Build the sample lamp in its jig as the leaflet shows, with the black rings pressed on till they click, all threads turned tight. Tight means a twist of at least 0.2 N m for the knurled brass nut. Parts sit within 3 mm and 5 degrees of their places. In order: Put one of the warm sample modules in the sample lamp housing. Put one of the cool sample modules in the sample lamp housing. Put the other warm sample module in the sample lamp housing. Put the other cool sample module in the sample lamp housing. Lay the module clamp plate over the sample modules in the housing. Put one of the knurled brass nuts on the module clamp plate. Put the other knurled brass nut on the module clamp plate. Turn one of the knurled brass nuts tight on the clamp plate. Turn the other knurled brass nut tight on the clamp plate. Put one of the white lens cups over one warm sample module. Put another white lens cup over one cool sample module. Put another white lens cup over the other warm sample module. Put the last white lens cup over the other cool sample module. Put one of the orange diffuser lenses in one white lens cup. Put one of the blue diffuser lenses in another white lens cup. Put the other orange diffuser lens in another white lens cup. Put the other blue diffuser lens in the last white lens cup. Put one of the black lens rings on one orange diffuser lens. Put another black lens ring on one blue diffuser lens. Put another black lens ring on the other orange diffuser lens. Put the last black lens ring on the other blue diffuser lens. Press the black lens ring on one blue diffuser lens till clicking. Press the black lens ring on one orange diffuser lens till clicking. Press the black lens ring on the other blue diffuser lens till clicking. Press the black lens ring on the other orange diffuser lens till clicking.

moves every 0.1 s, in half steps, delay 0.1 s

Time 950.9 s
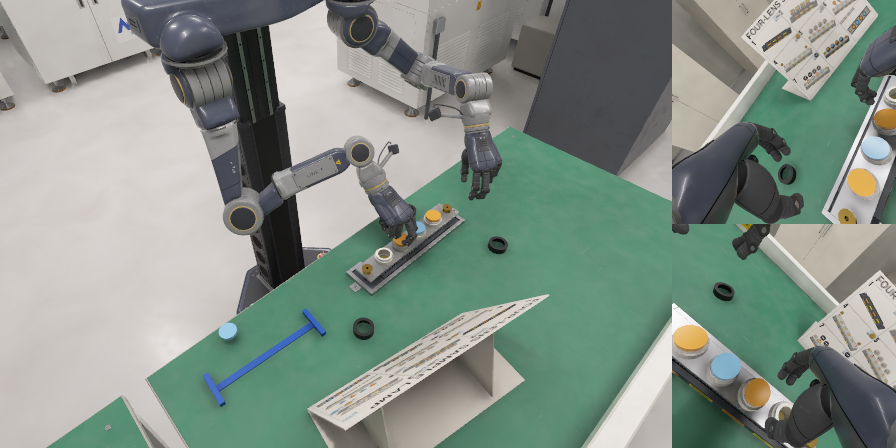C546 R525702435499600500579501438051t515514624i524580625m507580625r490541565l478540559e432679436 L577684460500600501479499598050t515486624i524420625m506420625r490460566l479461560e554655556

R413494452500464500500r500499501e416526640
R413494448498464500500r500499501l501499501
R413498448498464500500
R413500448498464500500
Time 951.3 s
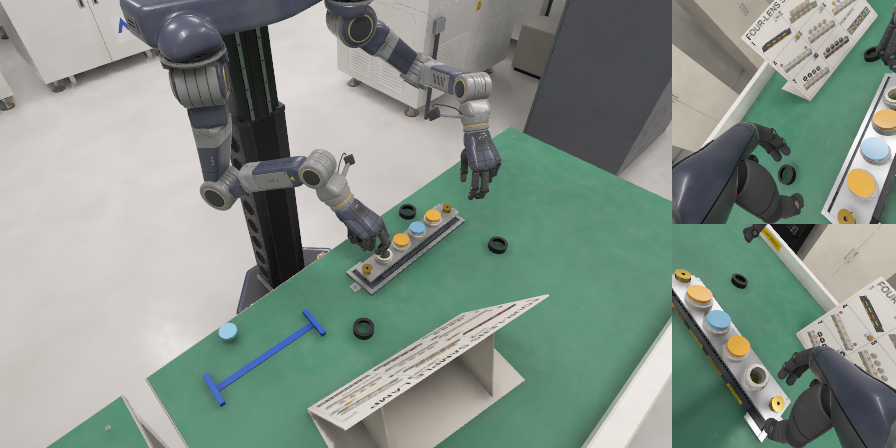C546 R506701425500600501592500462052t515513624i524580625m507580625r490540566l479539560e420682467 L577684460500600501479499598050t515486624i524420625m506420625r490460566l479461560e554655556

R410502446498462500500
R410500446498462502500
R411500448498462502500
R411500450500462502500
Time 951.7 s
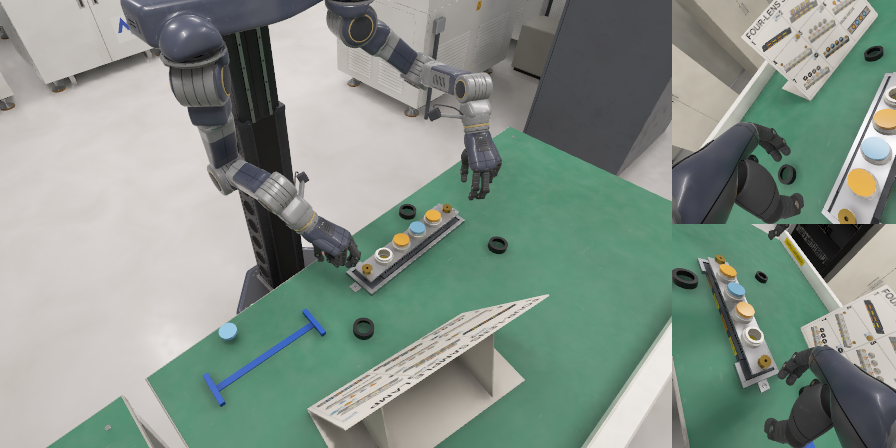C546 R487701413500600500599500489052t515513624i524580625m507580625r490540566l479539560e423681471 L577684459500600501479499598050t515486624i524420625m506420625r490460566l479461560e554655556

R411502450500462502500
R411506448500462502500
R411510448500464502500
R413512448500464502500
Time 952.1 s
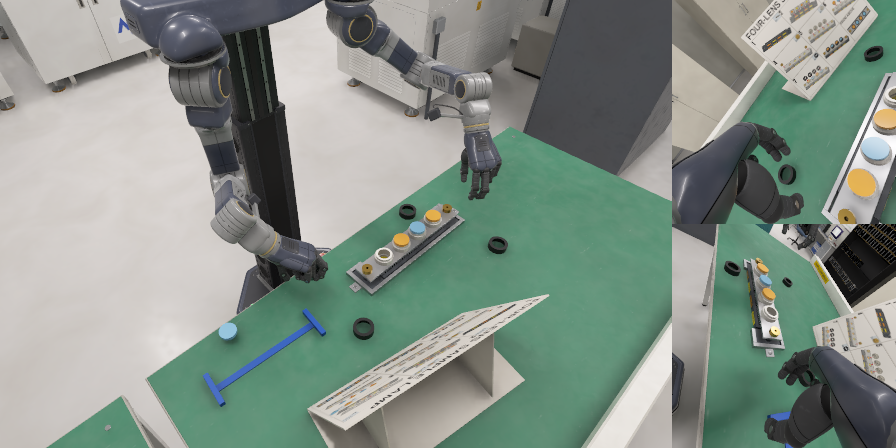C546 R468703402500600500599500517052t515513624i524580625m507580625r490540566l479539560e424682460 L577684460500600501479499598050t515486624i524420625m506420625r490460566l479461560e554655556

R413514448500462502500
R415516450500464500500e470494429
R427516458500468500500e448490439
R437516466500474502500e439484450
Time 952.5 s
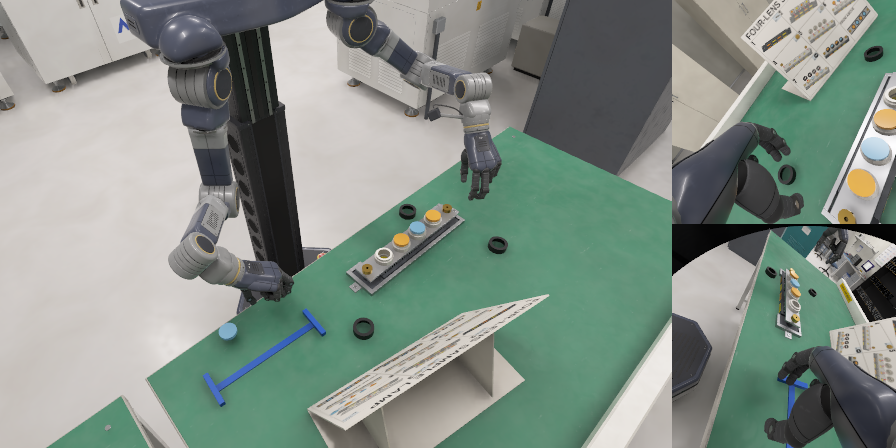C546 R450706391501600500590499543052t515513624i524580625m507580625r490540566l479539560e417681446 L577684459500600501479499598050t515486624i524420625m506420625r490460566l479461560e554656556

R441518468500476502500e439480454
R437520466500474502500e439474452
R435520464500472502500e441470452
R443518468500476500500e447470457
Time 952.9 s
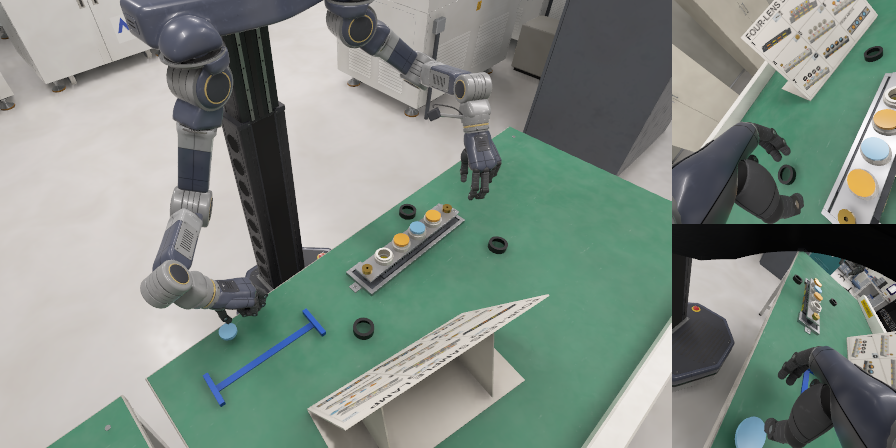C546 R436710383499600500580500560052t515513624i524580625m507580625r490540566l479539560e404676436 L577684459500600501479499598050t515486624i524420625m506420625r490460566l479461560e554655556

R455514475500482500500e459474467
R476506489500490500500e478484483
hold
R500500502
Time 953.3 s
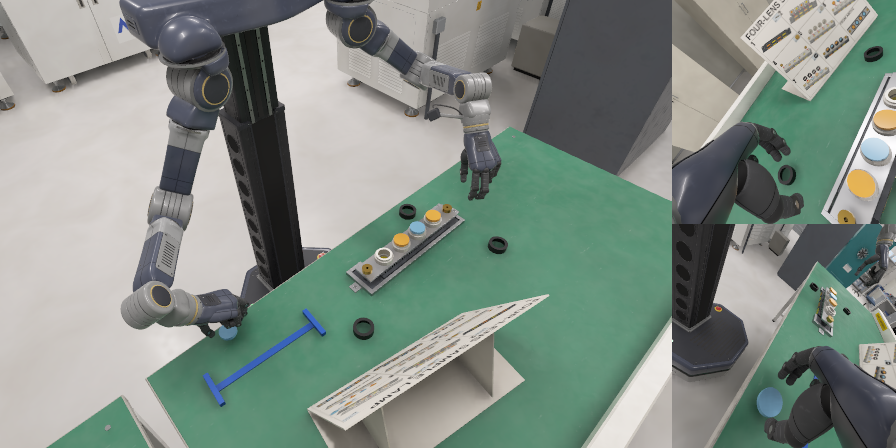C546 R430712380500600500574500567052t515513624i524580625m507580625r490540566l479539560e398672431 L576684459500600501479499598050t515486624i524420625m506420625r490460566l479461560e554655556

hold
R500502502
R502514502e494498502
R502528502t500503500i500497500m500498500e488496502
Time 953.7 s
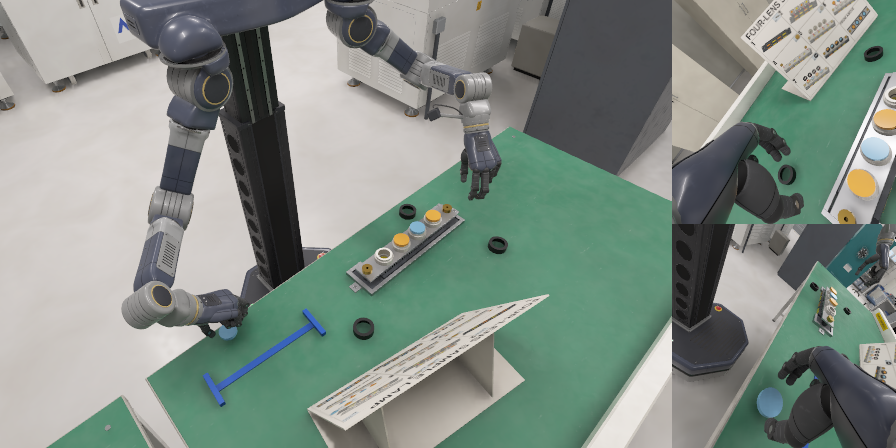C546 R430714380500600500575500567052t515513624i524580625m507580625r490540566l479539560e397672431 L576684459500600501479499598050t515486624i524420625m506420625r490460566l479461560e554655556

R500530502t501505500i500498500r500500499l500500499e492498502
R498524502t500503500i500497500r500501500l500501500
R498514502498500500500t500505500i500497500m500497500r500500499
Rt500499500i500499500m500499500r500500501l500500501
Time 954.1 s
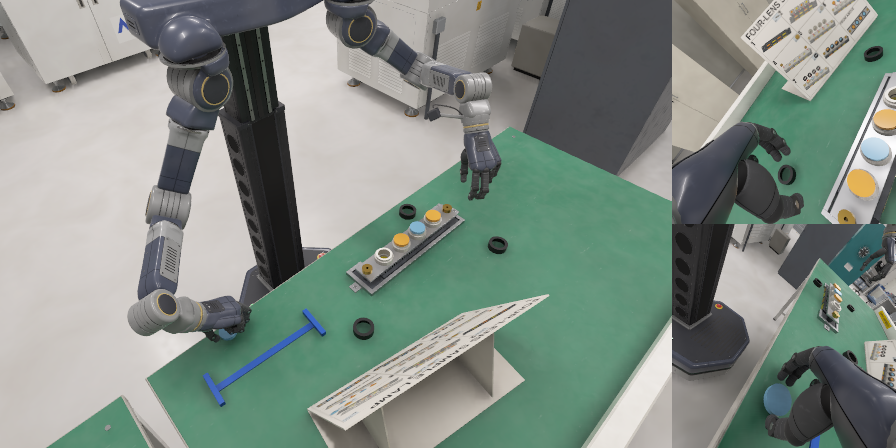C546 R430719380499600500575500567045t515517624i524577625m507577625r490540566l479540560e397672432 L576684459500600501479499598050t515486624i524420625m506420625r490460566l479461560e554655556

Rt500499500
R500498502t500503500i500496500m500496500
Ri500495500m500495500
Rt500505500i500495500m500495500
Rt500504500i500495500m500495500
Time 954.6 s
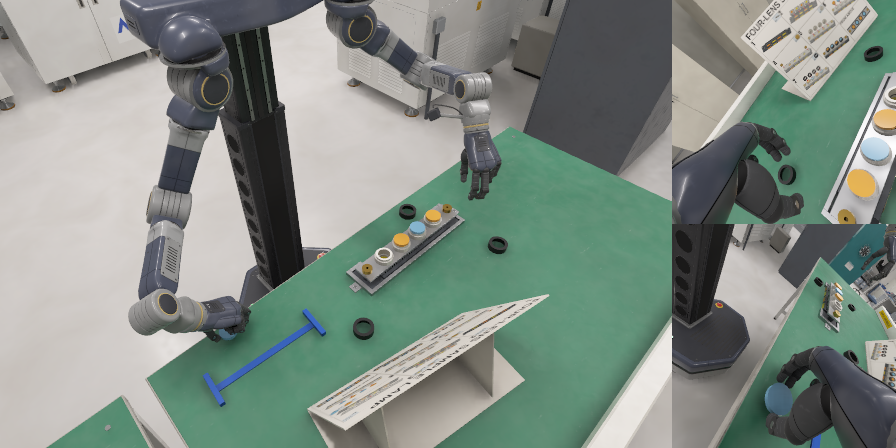C546 R430719380499600500575501567038t515520624i524573625m507573625r490540567l479539560e397672432 L576684459500600501479499598050t515486624i524420625m506420625r490460566l479461560e554655556

Rt500500499i500499500m499500500
Rt500507499i500497499m500498499r500500499l500500499
Rt501514497i499495498m500495498r500500497l501500497
Rt501518496i499492498m500492497
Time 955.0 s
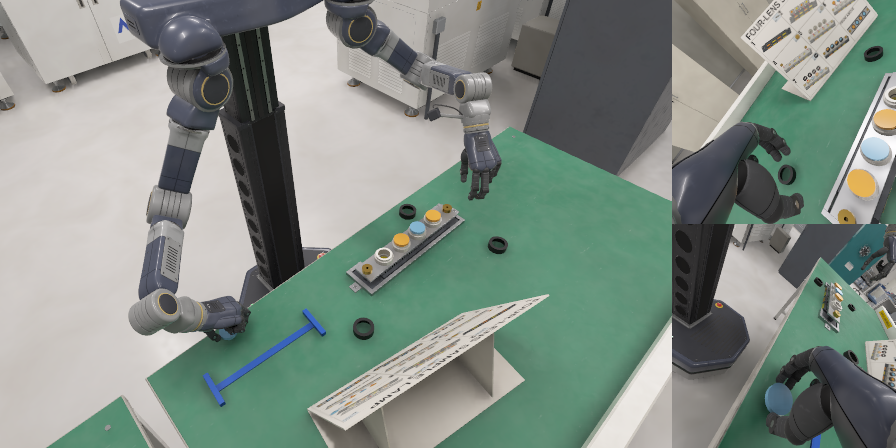C546 R430719380500600500575501567036t515520624i524572625m506572625r490540566l479539560e397672432 L576684459500600501479499598050t515486624i524420625m506420625r490460566l479461560e554655556

Rr500500497l501500497
Ri499491499m500492498r500500497l501500497
Rr500500497
Rr500500497l500500498
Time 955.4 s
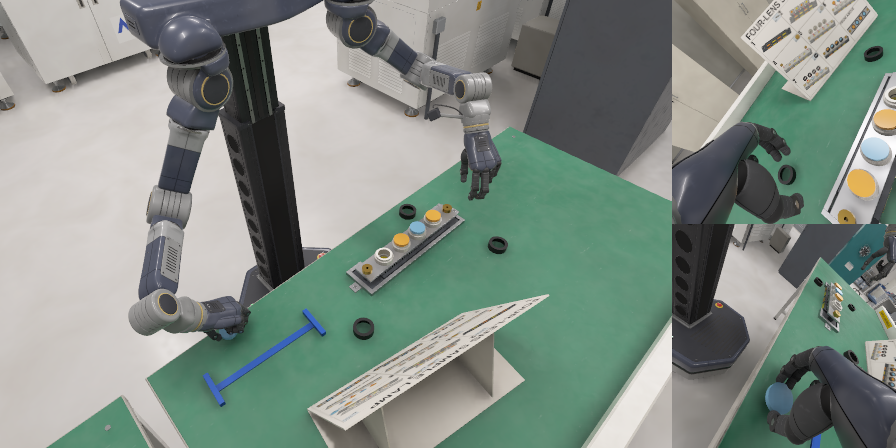C546 R430719380500600500575501567034t515522624i524571625m507571625r490540562l479539556e397672432 L576684459500600501479499598050t515486624i524420625m506420625r490460566l479461560e554655556

Ri499491498r500500497l500500498
R500496502
R500480502r500501498l500501498
R500460502500504500500
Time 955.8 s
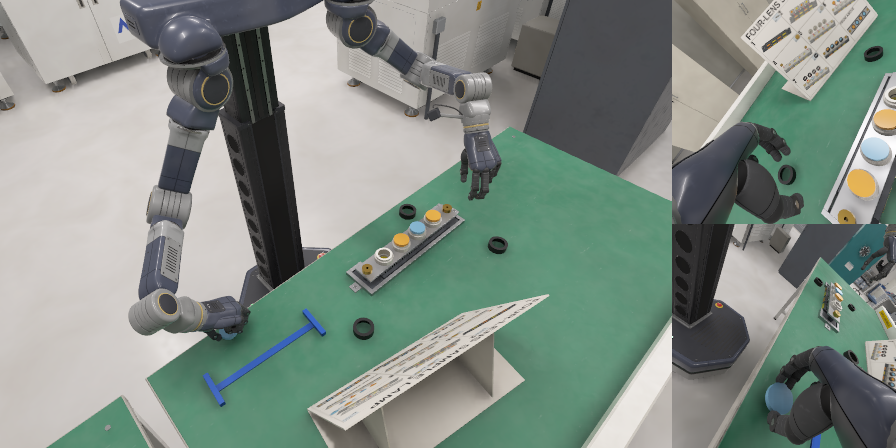C546 R431719380500600500574501567034t515522624i524571625m507571625r491540559l479539553e397672432 L576684459500600501479499598050t515486624i524420625m506420625r490460566l479461560e554655556

R506442506500510500500e484490498
R518434513500518500500t502516497r499501499l500501499e484494504
R545448529500524500500e509512520
R573468542500526500500e533526535
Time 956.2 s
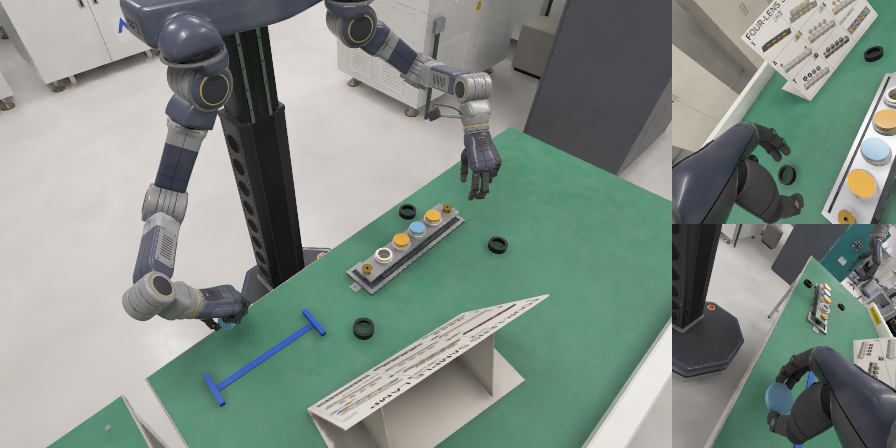C546 R434706382499600499581501559034t515522624i524571625m507571625r490541557l479541552e396673435 L576684459500600501479499598050t515486624i524420625m506420625r490460566l479461560e554655556

R585482548500526500500r500501499l500501499e543530541
R587490552500526498500e549530547
R587496552500526498500
R587498550500526498500
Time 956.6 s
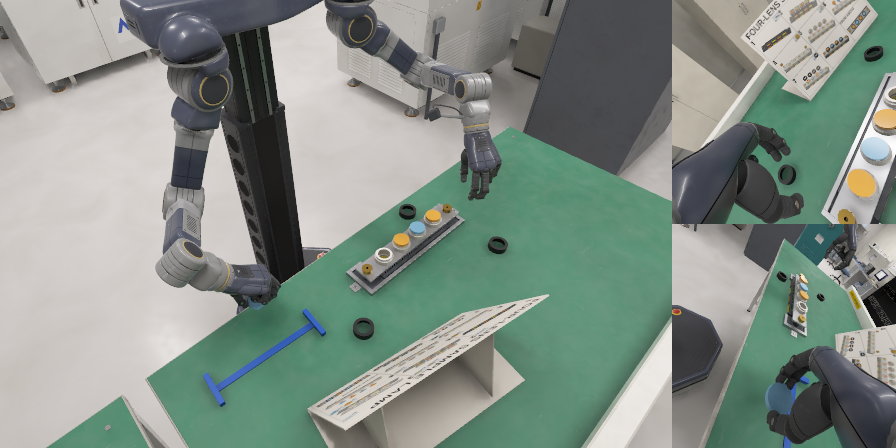C546 R453703392499600499591501541034t516522624i524571625m507571625r490542556l478542551e406679445 L577684459500600501479499598050t515486624i524420625m506420625r490460566l479461560e554655556

R587500550500528498500
R587500550500528500500
R585498550500526500500
R585498550500526498500
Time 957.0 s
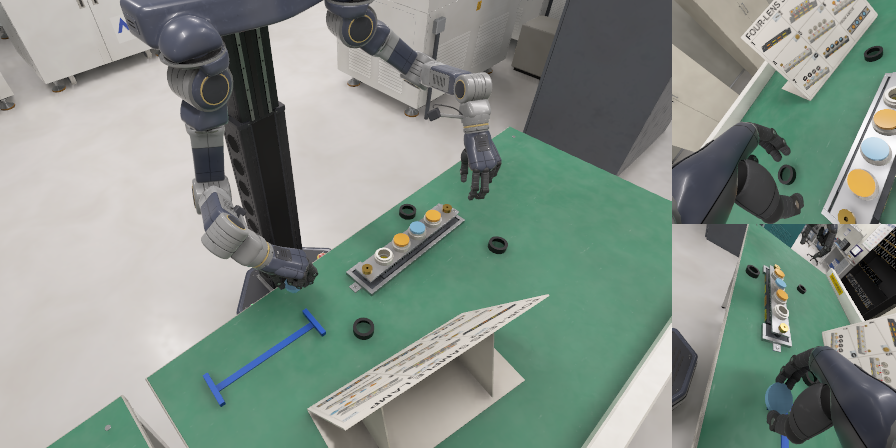C546 R473703403499600500598501521034t516522624i524571625m507571625r490542556l478542551e419682458 L577684459500600501479499598050t515486624i524420625m506420625r490460566l479461560e554655556

R587500550500526498500
R585500550500526500500
R585500550498526500500e525494541
R585500550498526498500e521494535
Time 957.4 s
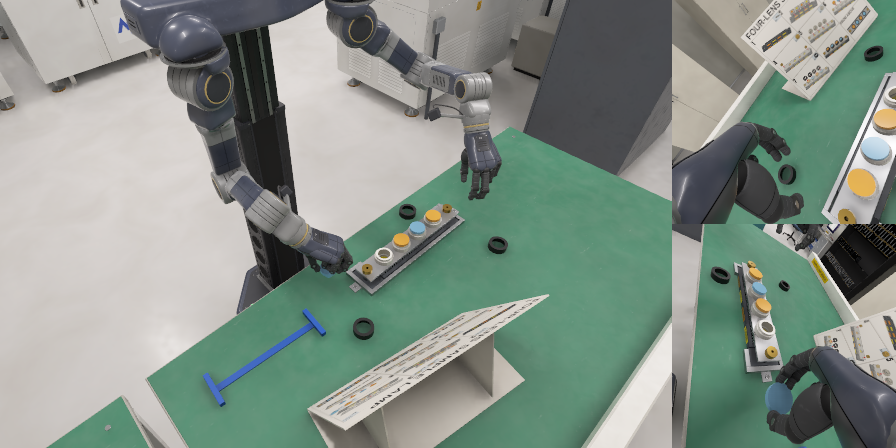C546 R492703414499600500600501501034t516522624i524571625m507571625r490542556l478542551e427682468 L577684460500600501479499598050t515486624i524420625m506420625r490460566l479461560e554655556

R585500550500526498500e525492533
R583502548500526498500e539490539
R579504542500526498500e545486545
R569506538500522500500
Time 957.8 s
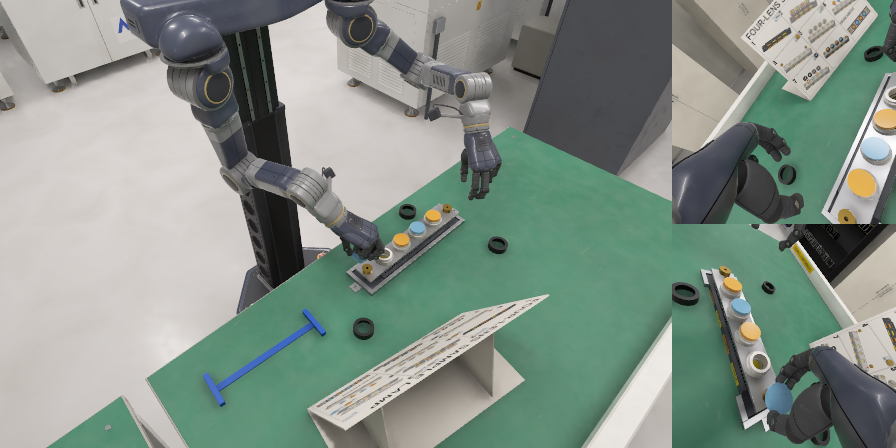C546 R512704425499600500598501481034t516522624i524571625m507571625r490542556l478542551e435680477 L577684460500600501479499598050t515486624i524420625m506420625r490460566l479461560e554656556

R553510531498516500500
R537512523498512498500
R516508514500508498500
hold
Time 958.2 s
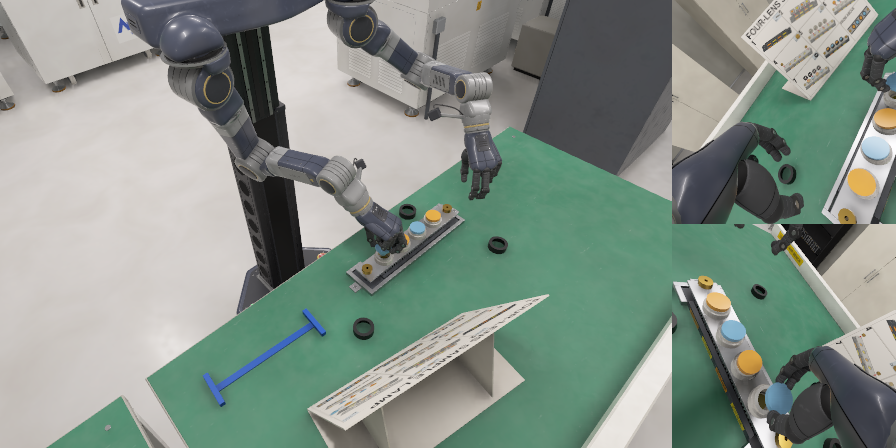C546 R523706431499600500595501470034t516522624i524571625m507571625r490542556l478542551e440677483 L577684460500600501479499598050t515486624i524420625m506420625r490460566l479461560e554655556

hold
hold
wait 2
R496500498
hold
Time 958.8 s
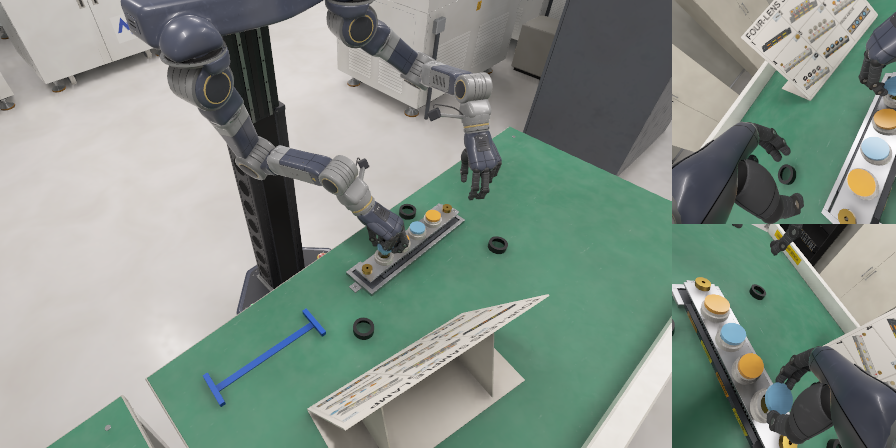C546 R523706431499600500595500469034t516522624i524571625m507571625r490542556l478542551e440677483 L577684460500600501479499598050t515486624i524420625m506420625r490460566l479461560e554655556

hold
Rt500516496r500501499
hold
hold
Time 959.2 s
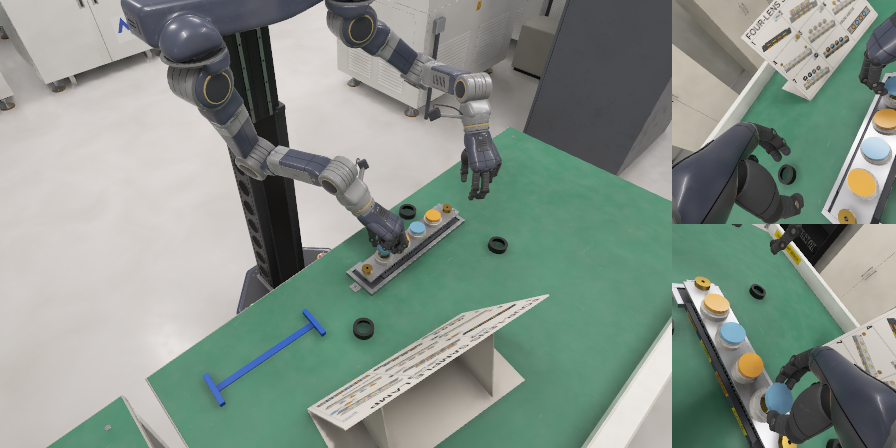C546 R523706431499600500595500469034t515522624i524571625m507571625r490542556l478542551e440677483 L577684460500600501479499598050t515486624i524420625m506420625r490460566l479461560e554655556

R496502500
R496504500
R496510502
R496514502
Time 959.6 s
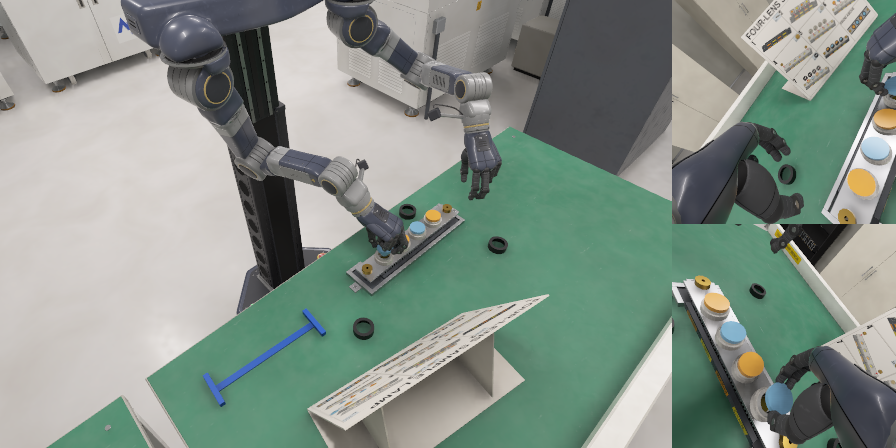C546 R523707431500600500595500469034t515522624i524571625m507571625r490543556l478542551e439677483 L577684460500600501479499598050t515486624i524420625m506420625r490460566l479461560e554655556

R496516500
R496516500
R498512500
R498508500
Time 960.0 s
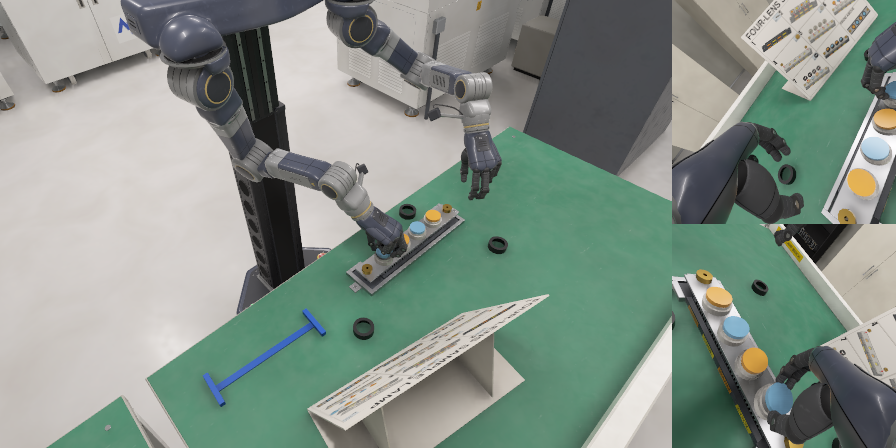C546 R522711431499600500595501469034t515522624i524571625m507571625r490543556l478542551e437678482 L577684460500600501479499598050t515486624i524420625m506420625r490460566l479461560e554655556

R496508500
R496506500
R498502500
hold
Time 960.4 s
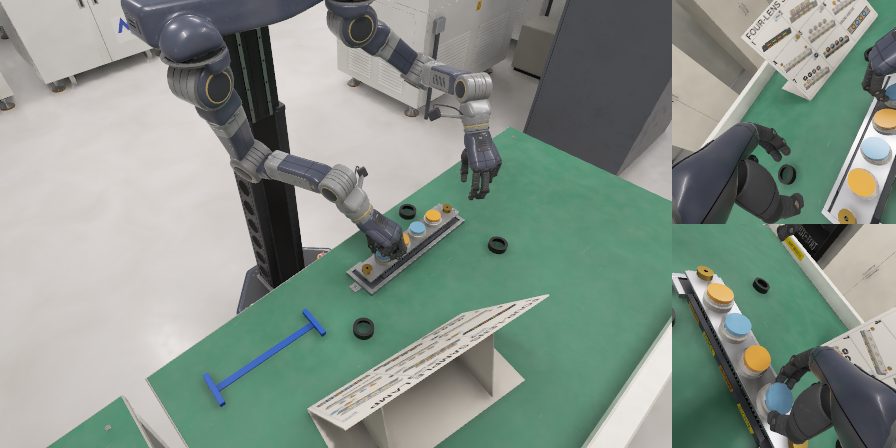C546 R522712431500600500595500469034t515522624i524571625m507571625r490543556l478542551e437678481 L577684460500600501479499598050t515486624i524420625m506420625r490460566l479461560e554655556

hold
Rt501512498i499494499m500494499
Rt500504500i500498500m500498500
Rt500499500i500501500m500501500
Rt500498500i500502500m500502500
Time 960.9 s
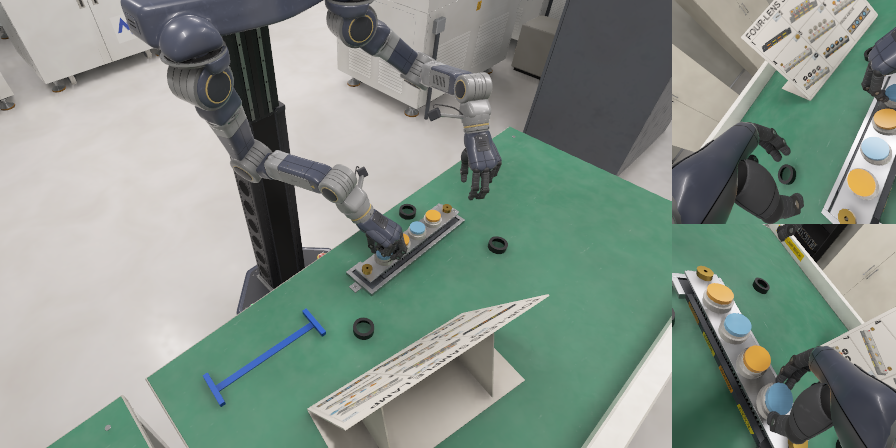C546 R523712431500600500595500469037t515520624i524572625m507572625r490543556l478542551e437678482 L577684460500600501479499598050t515486624i524420625m506420625r490460566l479461560e554655556

Rt500497500i500504500m500504500
Rt500496500i500504500m500504500
Ri500505500m500504500r500499504l500498504
Rr500499503l500499503
Rr500498506l501498506
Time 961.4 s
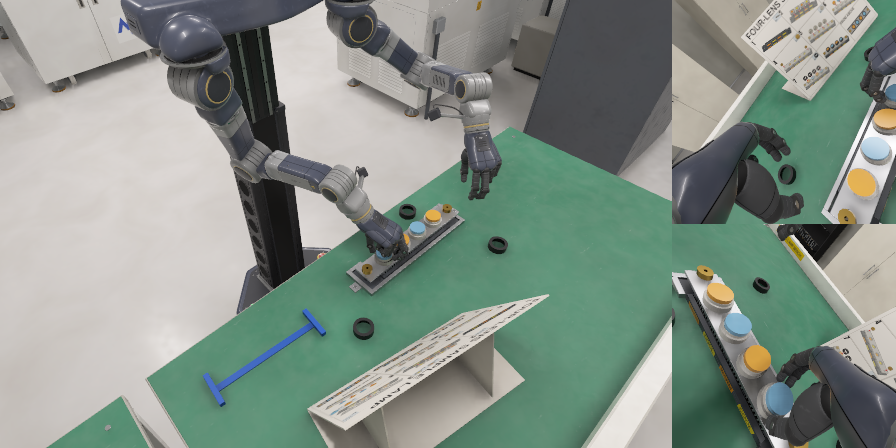C546 R523712431499600500595501469045t515516624i524577625m507577625r490542558l478541553e437678482 L577684460500600501479499598050t515486624i524420625m506420625r490460566l479461560e554655556

Rl500500503
R496496500t500498500i500502500m500503500l500500503
R496480500r500500502l500500502
R496460498r500500502
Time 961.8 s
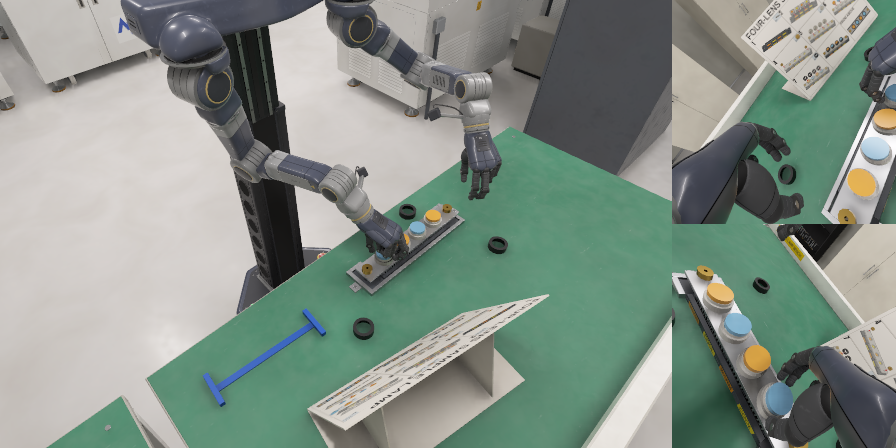C546 R522712431499600500595501469049t515515624i524579625m507579625r490540562l478540557e437678482 L577684460500600501479499598050t515486624i524420625m506420625r490460566l479461560e554655556

R488448490r500500502
R473446481r500500502l501500501
R451460459r500500502
R432476442
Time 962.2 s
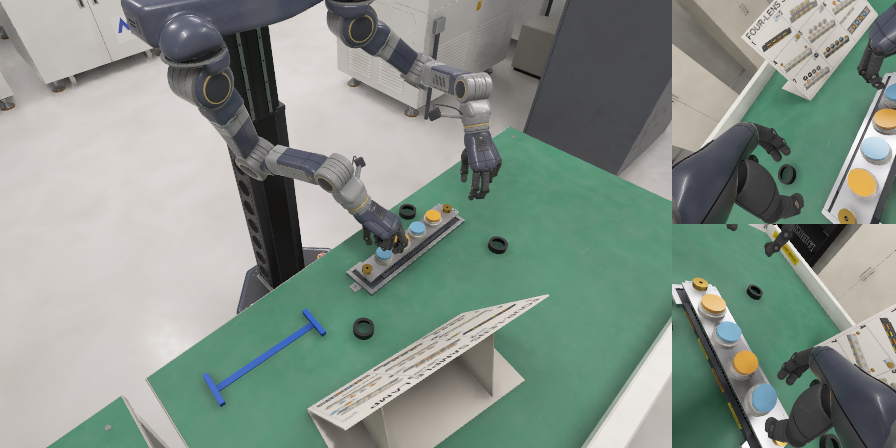C546 R519701427500600500595500469051t515514624i524580625m507580625r490540565l479540559e440677481 L577684460500600501479499598050t515486624i524420625m506420625r490460566l479461560e554655556

R424488434l500499501
R424494434
R424498434
R428500438
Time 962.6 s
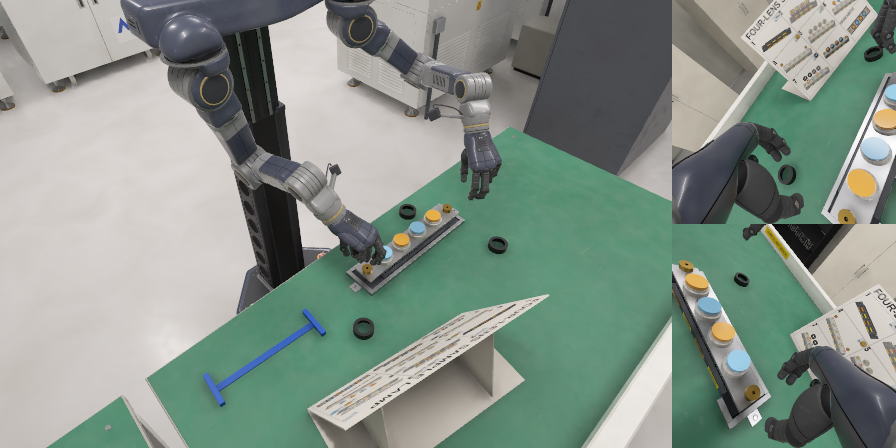C546 R503698413500600500595500469051t515514624i524580625m507580625r490540566l479539560e437680474 L577684459500600501479499598050t515486624i524420625m506420625r490460566l479461560e554655556

R449500457
R471500479
R484500488
R484500488
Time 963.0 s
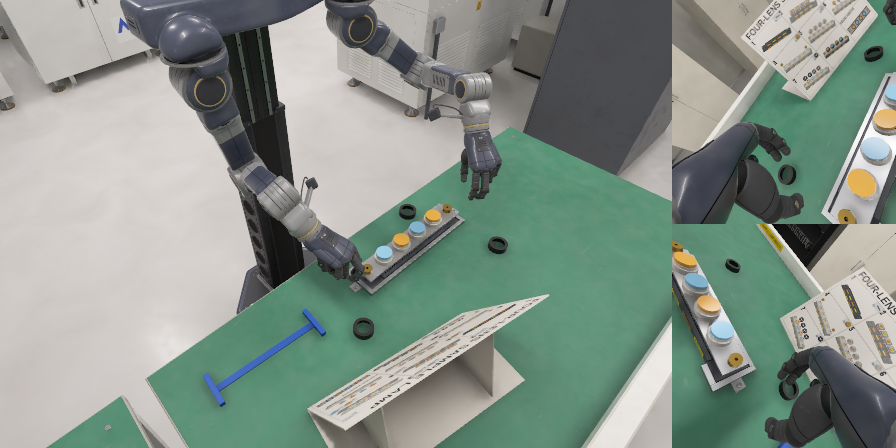C546 R493698404500600500595500469051t515514624i524580625m507580625r490540566l479539560e436681470 L577684459500600501479499598050t515486624i524420625m506420625r490460566l479461560e554655556

R484500488
R484500488
R484502488e522496505
R480508495
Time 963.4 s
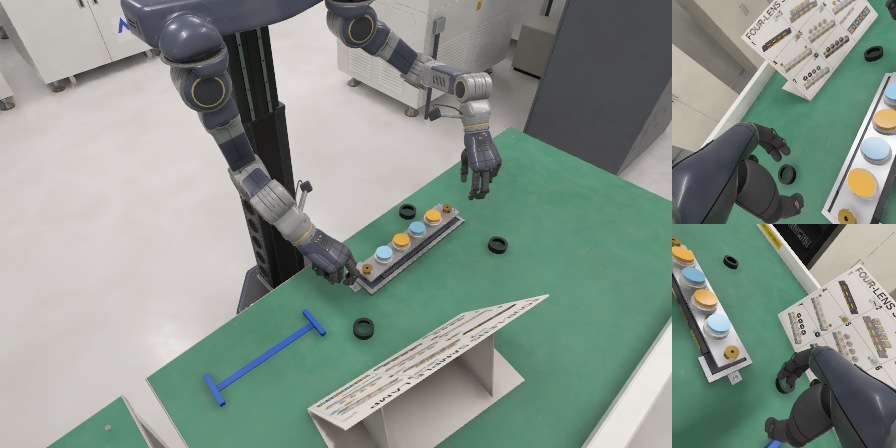C546 R490698401500600500595500469051t515514624i524580625m507580625r490540566l479539560e438681470 L577684460500600501479499598050t515486624i524420625m506420625r490460566l479461560e554655556

R474518505504500502500e435510478
R478506493502500502500e372514426
R475484463498500498500e383504401
R454484439498500496500e426494420
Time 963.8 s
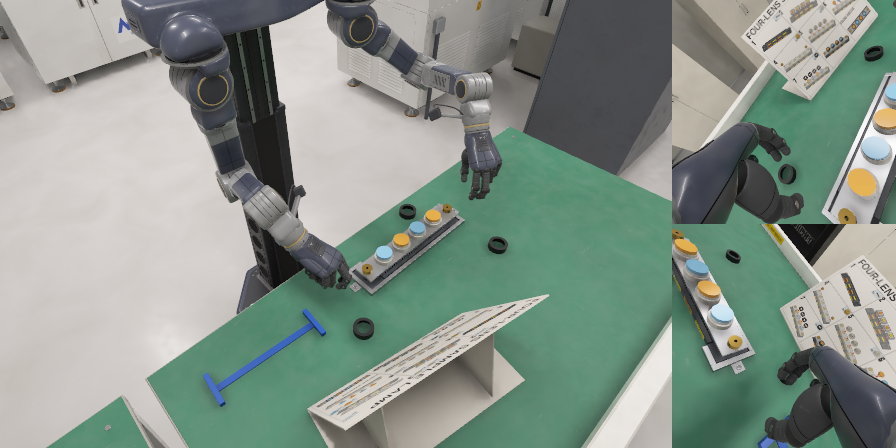C546 R486700400498600501595502469051t515514624i524580625m507580625r490540566l479539560e419682457 L577684460500600501479499598050t515486624i524420625m506420625r490460566l479461560e554655556

R442494432
R444500436
R467506449
R493516466
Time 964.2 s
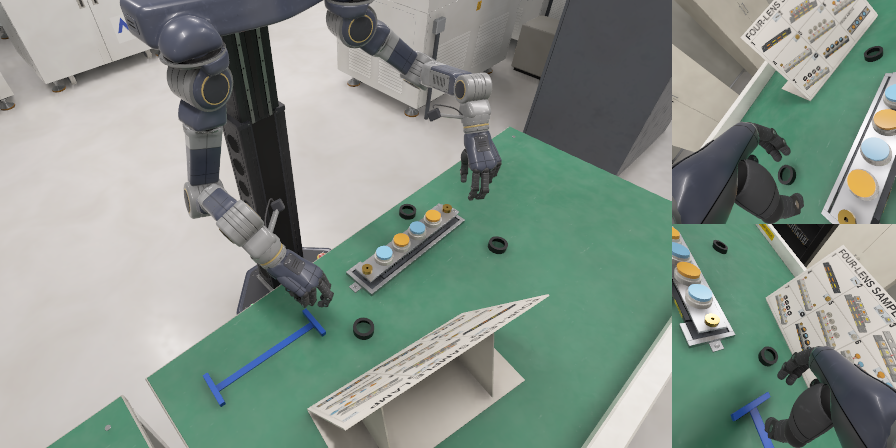C546 R475699385500600500595500469051t515514624i524580625m507580625r490540566l479539560e409680446 L577684459500600501479499598050t515486624i524420625m506420625r490460566l479461560e554655556

R514518486498504500500
R524510503498508500500
R528502515500516500500
R528498517500524500500
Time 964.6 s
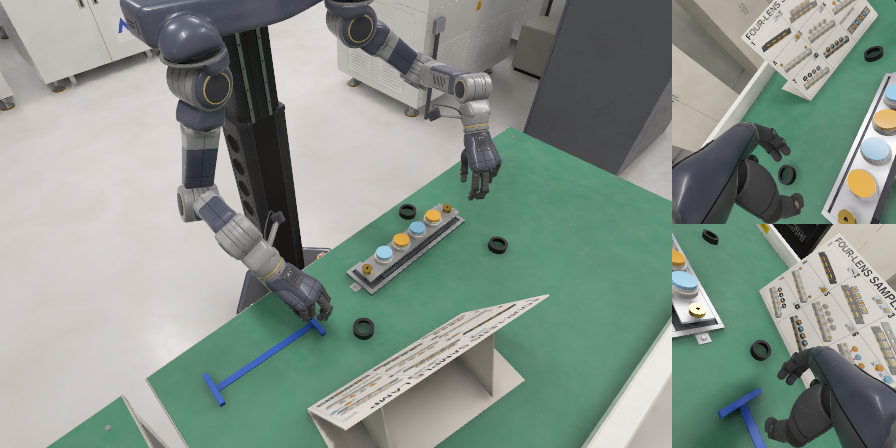C546 R479702382500600500594500465051t515514624i524580625m507580625r490540566l479539560e411680446 L577684459500600501479499598050t515486624i524420625m506420625r490460566l479461560e554655556

R526498517500530500500
R526498515498530500500
R528498515498530498500
R528500515500530498500
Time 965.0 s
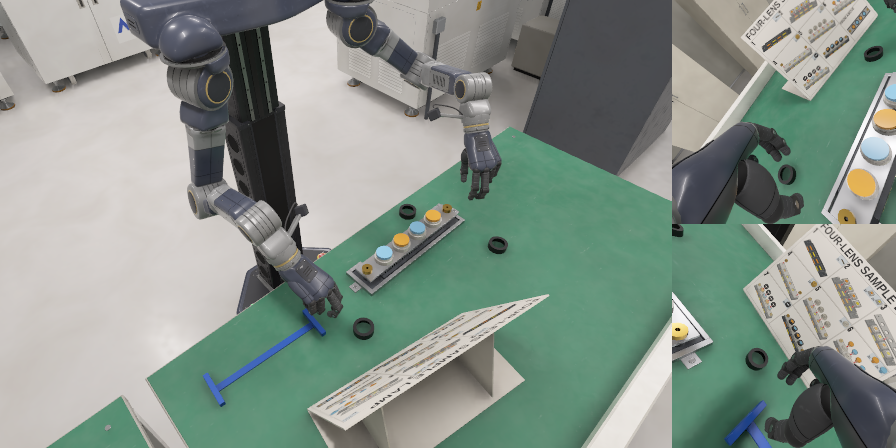C546 R485701386500600500583500445051t515514624i524580625m507580625r490540566l479539560e416682452 L577684460500600501479499598050t515486624i524420625m506420625r490460566l479461560e554655556

R528500515500530500500
R526500515500530502500
R520500513500522500500
R508500506500510500500
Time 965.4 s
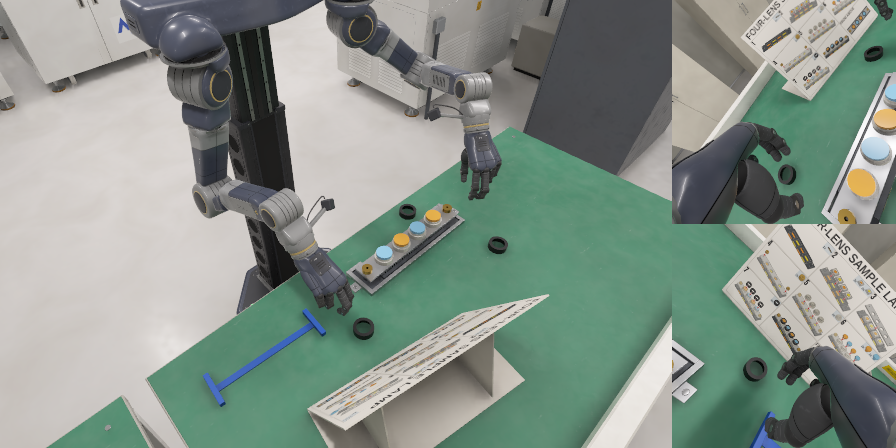C546 R492701389499600500569500428051t515514624i524580625m507580625r490540566l479539560e418682451 L577684460500600501479499598050t515486624i524420625m506420625r490460566l479461560e554655556

hold
R496498500
hold
B501497504
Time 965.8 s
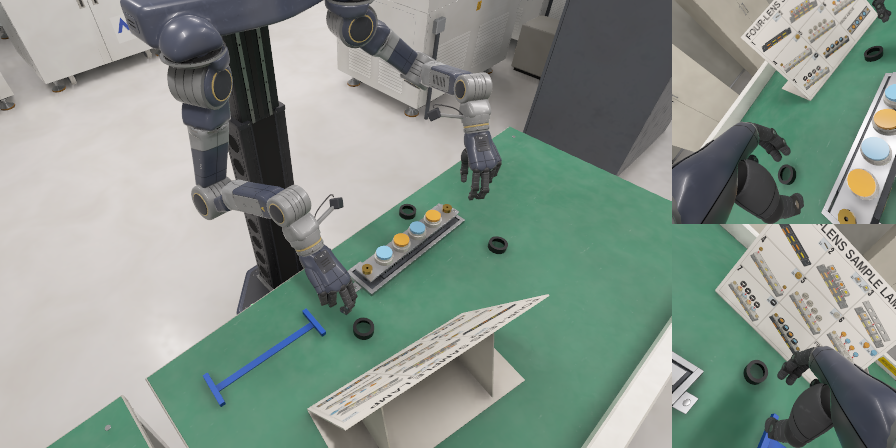C546 R492701389499600500567500426051t515514624i524580625m507580625r490540566l479539560e417682451 L577684459500600501479499598050t515486624i524420625m506420625r490460566l479461560e554655556

B502487516
B504474533
R492502496500500498500 B507463548
B510455558
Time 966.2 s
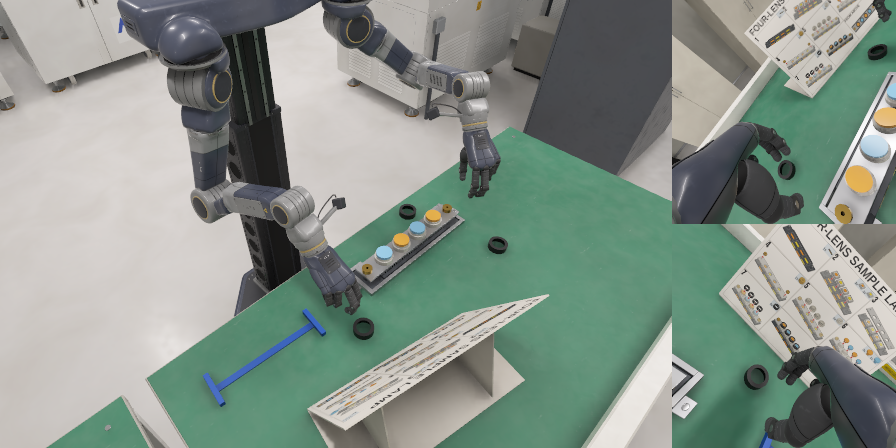C546 R496701387499600500572500431051t515514624i524580625m507580625r490540566l479539560e417682441 L576684463500600500472499596050t515486624i524420625m506420625r490460566l479461560e543655557

B511451563
B510451564
B509455559
B508463549
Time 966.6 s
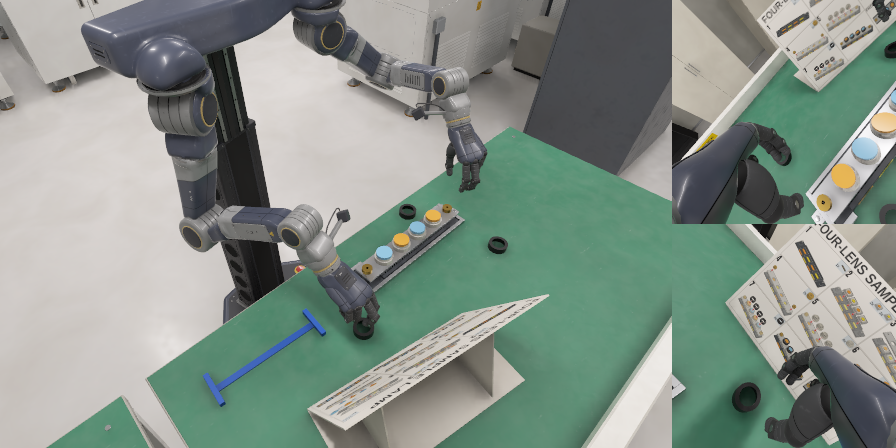C546 R506702378500600500584500446051t515514624i524580625m507580625r490540566l479539560e418682417 L569684468500600501454499589050t515486624i524420625m506420625r490460566l479461560e519655556

B505474535
B502486518
hold
hold
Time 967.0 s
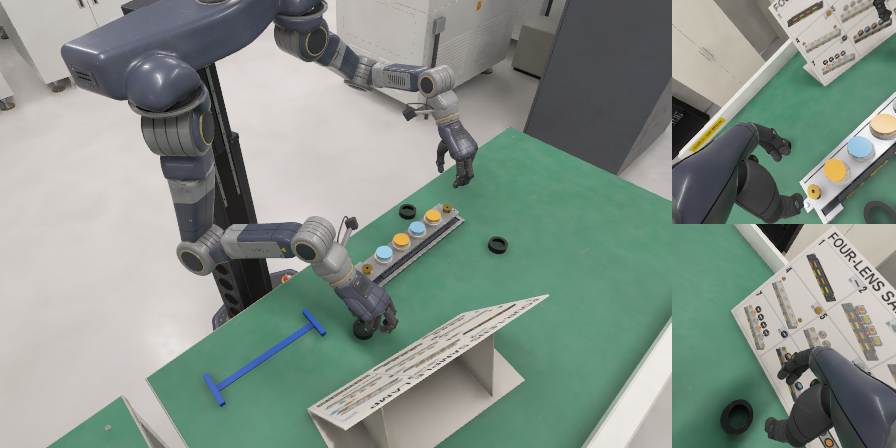C546 R511702375500600500589500454051t515514624i524580625m507580625r490540566l479539560e420682409 L566684470500600501447499585050t515486624i524420625m506420625r490460566l479461560e511655554

hold
hold
hold
hold
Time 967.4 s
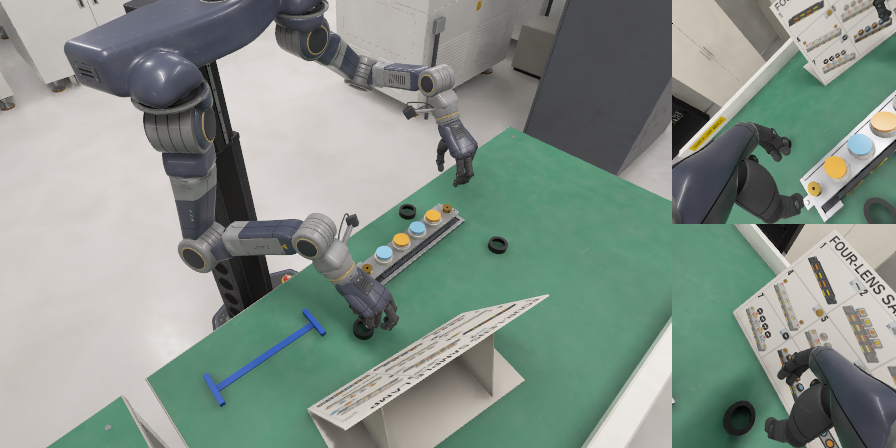C546 R511701377500600500589500454051t515514624i524580625m507580625r490540566l479539560e420682410 L566684472500600501447499585050t515486624i524420625m506420625r490460566l479461560e512655554

hold
hold
R496498500t500499500i500501500
R484492488t500495500i500505500m500504500
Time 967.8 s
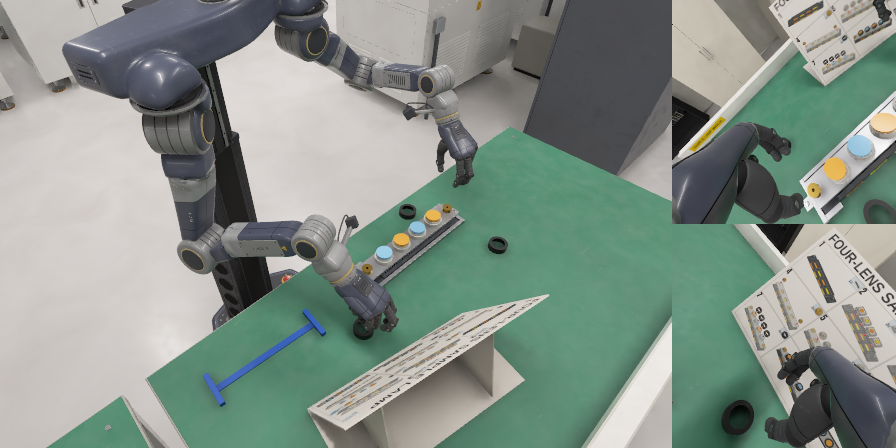C546 R511701376500600500589500454051t515514624i524580625m507580625r490540566l479539560e420682410 L566684471500600501447499585050t515486624i524420625m506420625r490460566l479461560e512655554

R469486475
R455486463500502500500
R441490452
R430494444500502500500
